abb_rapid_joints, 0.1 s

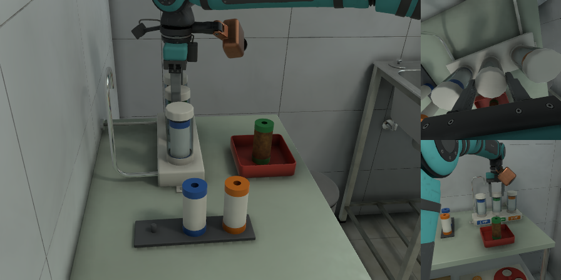R joints -22 22 76 0 82 158, 816 313 160, 0 0 -100, 70 -71 0, 58. Camera 157 878 536, 60 -62 -50, -71 -71 3
MoveAbsJ [-22.5,21.8,75.6,0.2,82.2,157.9], vmax, fine, tool0;
g_MoveTo 57.9;

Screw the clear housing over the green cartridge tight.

MoveAbsJ [-22.5,21.8,75.7,0.1,82.2,167.8], vmax, fine, tool0;
g_MoveTo 48.1;
